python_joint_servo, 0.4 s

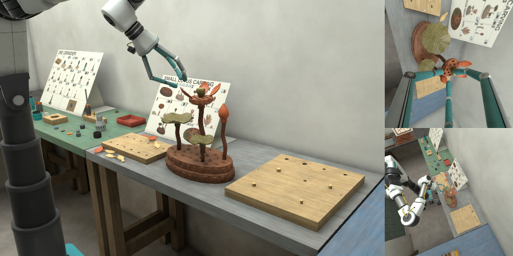R joints 115 71 -120 141 -130 83 -85, 449 -311 336, 59 -25 -77, 72 -28 64, 31, tips 0 -23 200, 18 11 200, -18 10 200. Torso joints 486. Base. Camera -303 -1208 543, 63 71 -31, 74 -68 -4
arm.servo_j([2.009, 1.241, -2.093, 2.459, -2.266, 1.448, -1.480])
arm.gripper.move(0.031)
arm.move_thumb(0.000, -0.023, 0.200)
arm.move_index(0.018, 0.011, 0.200)
arm.move_middle(-0.018, 0.010, 0.200)
torso.move(0.486)
base.move(0.000, 0.000, 0.000)

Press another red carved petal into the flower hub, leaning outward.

arm.servo_j([2.012, 1.241, -2.087, 2.462, -2.256, 1.456, -1.475])
arm.gripper.move(0.030)
arm.move_thumb(0.000, -0.022, 0.200)
arm.move_middle(-0.018, 0.011, 0.200)
